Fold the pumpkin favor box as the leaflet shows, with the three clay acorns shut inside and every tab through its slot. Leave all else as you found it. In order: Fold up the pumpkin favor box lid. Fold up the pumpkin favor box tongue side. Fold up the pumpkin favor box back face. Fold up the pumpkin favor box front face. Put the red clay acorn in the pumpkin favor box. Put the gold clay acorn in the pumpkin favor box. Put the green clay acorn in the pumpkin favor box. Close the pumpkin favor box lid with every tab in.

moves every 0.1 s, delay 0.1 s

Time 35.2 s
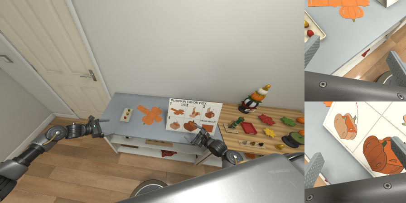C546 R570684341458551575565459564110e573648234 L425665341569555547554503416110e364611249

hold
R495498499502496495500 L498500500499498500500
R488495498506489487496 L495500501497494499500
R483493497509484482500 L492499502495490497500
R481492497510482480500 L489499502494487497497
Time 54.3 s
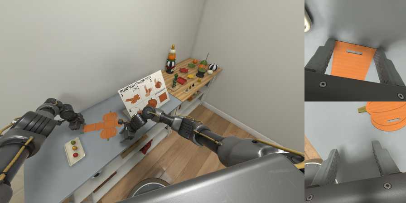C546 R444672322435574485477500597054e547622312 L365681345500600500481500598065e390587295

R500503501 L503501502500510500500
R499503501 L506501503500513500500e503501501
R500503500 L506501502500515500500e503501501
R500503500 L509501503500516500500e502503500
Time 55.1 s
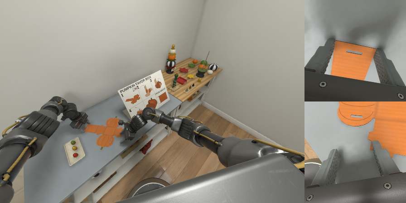C546 R444674322435574485477500597054e547623311 L371681347499600500520500598065e391588295

R500503500 L516501501500516499500e492504494
R500503500 L517501501500515499500
R500503500 L519501500500515499500
R500503500 L520501500500515500500
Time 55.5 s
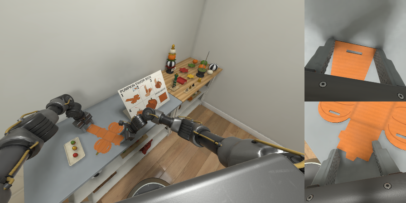C546 R444676322435574485477500597054e546623311 L378681348500600500542500591065e388589293

R500502500 L521501499500515500500
R500502500 L523501499500515500500
R501502500 L523501498500515499500
R501502500 L524501497500515500500
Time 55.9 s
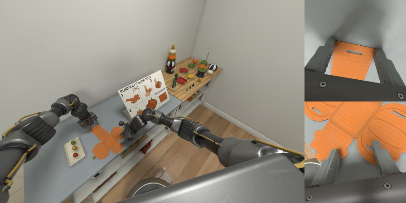C546 R444677322435574485477500597054e546623311 L387681347500600500561500579065e386591291

R500502500 L521501496499514500500
R500502500 L519501497500511500500
L514501498500508499500
R500502500 L508501497500505500500
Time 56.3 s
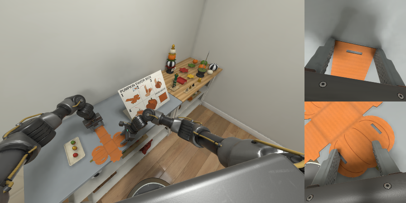C546 R444677322435574485477500597054e546624311 L395681346500600500575500566065e386593290

R500504500 L505501499
R500506500 L502500500500501500500
R500505500
R500504500
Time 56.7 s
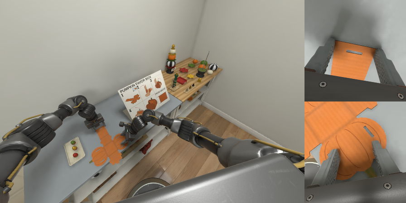C546 R444679322435574485477500597054e546624310 L397681345500600500578500563065e386593290

hold
hold
L500496500
L500492500e496493501
L500489500e495490502
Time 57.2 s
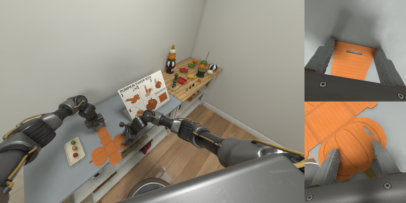C546 R444679322435574485477500597054e546624310 L397681345500600500578500563065e386593290

L501487500e494490501
L501487500e494491501
L501487499e494490501
L501487498e494490500
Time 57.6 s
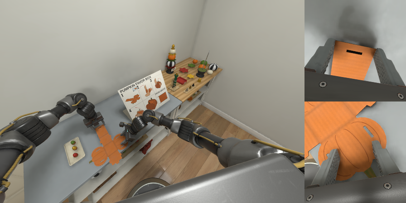C546 R444679322435574485477500597054e546624310 L398675345500600500578500563065e383587290

L501488498e494491500
L502488498e494491499
L502488497e494490500
L503487497e494488500
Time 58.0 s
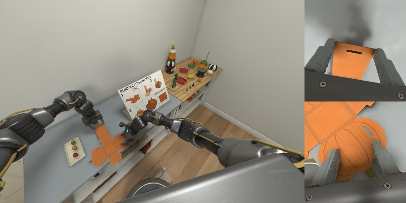C546 R444679322435574485477500597054e546624310 L399670344500600500578500563065e380584290

L503485496e493486500
L505483494e492484499
L507480492e491481499
L510476488e490477499
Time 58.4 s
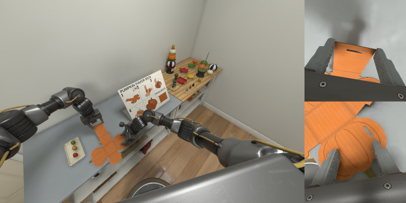C546 R444679322435574485477500597054e546624310 L400663342500600501577500563065e376577289

L513473483e488473497
L517471478e489469498
L522471473e492465499
L525475469e495465500
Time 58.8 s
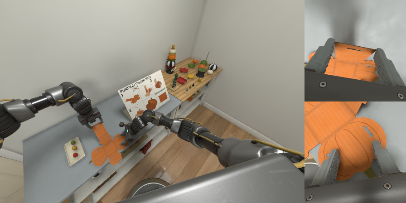C546 R444679322435574485477500597054e546624310 L407651334499600501577500563065e371564288

L527479466e498464500
Re499501499 L529486464e503468503
L530492464e509471507
L530499464500500500500e512484509
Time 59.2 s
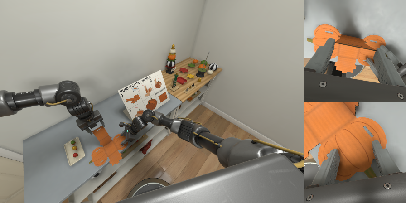C546 R444679322435574485477500597054e546624310 L417644321499600501577500563065e371553289

L530504464501501501500
L529511465502501502500
L528516466503500503500e530504522
L526522469503500503500e538508525
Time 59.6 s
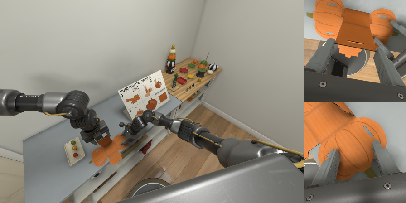C546 R444680322435574485477500597054e546624310 L431646304497600504578500563065e381551296

L524526471503500503500e538521524
L519525477e530526516
L513520484e522521509
L506512492
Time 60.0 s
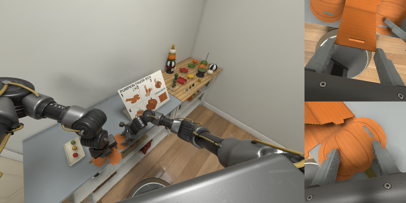C546 R443679322435574485477500597054e546624310 L440656293494599508577500563065e394559303

L502505497500500500516
hold
hold
hold
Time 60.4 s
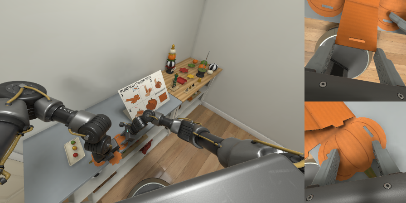C546 R444679322435574485477500597054e546624310 L441658291494599508578500563078e396561304

hold
hold
hold
hold
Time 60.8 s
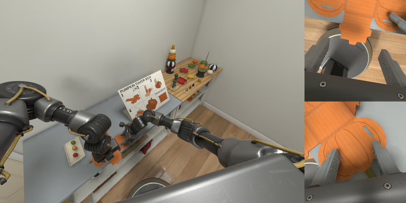C546 R444679322435574485477500597054e546624310 L441658291494599508578500563081e395561304

L492503510
L483508521499500500500
L475512530499500499500
L470514535499500498500
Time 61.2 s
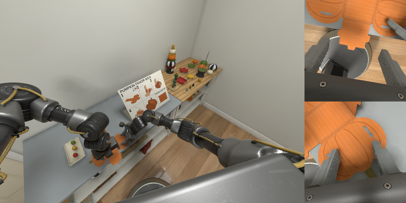C546 R443679322435574485477500597054e546624310 L437660297494600507578500563081e387562300

L469514538499500498500
L469514539498500499500e480502487
L469514539498500499500e488503491
L468514539499500499500e492502494
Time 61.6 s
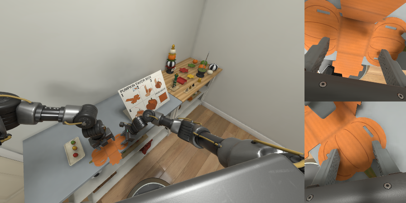C546 R444679322435574485477500597054e546624310 L424666313496600504578501563081e378563294

L468515539499500498500
L468515539
L469515538499499499500
L470514538499500499500
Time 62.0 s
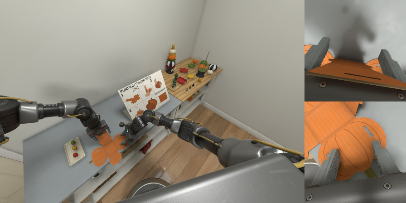C546 R444679322435574485477500597054e546624310 L410673330498600502578500563081e379567294

L472513536499500499500
L475512532499500499497
L483514521
L492513510
